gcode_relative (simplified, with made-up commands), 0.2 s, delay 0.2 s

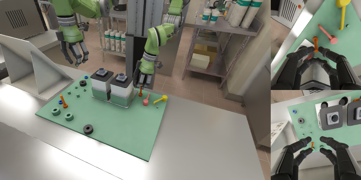R 510 -177 1054, 0 0 -100, 29 96 0, 22, tips 19 -19 147, 18 19 147, -18 19 147, -18 -19 147. L 426 93 916, 14 -22 -97, 84 55 0, 9, tips 18 13 147, 18 -12 147, -18 -8 147, -18 6 147. Base. Camera 978 198 1353, -75 -17 -64, -25 97 4

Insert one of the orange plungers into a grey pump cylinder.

T1 G91 G1 X0.0 Y0.0 Z0.0 A0.0 B0.0 C0.0 S21.5
T2 G91 G1 X1.3 Y-2.6 Z42.3 A0.0 B0.0 C0.0 S0.0
T2 M100 (thumb) 0.0 -14.6 -8.5
T2 M100 (index) 0.0 19.4 -13.5
T2 M100 (middle) 0.0 19.6 -13.9
T2 M100 (ring) 0.0 -19.0 -14.8
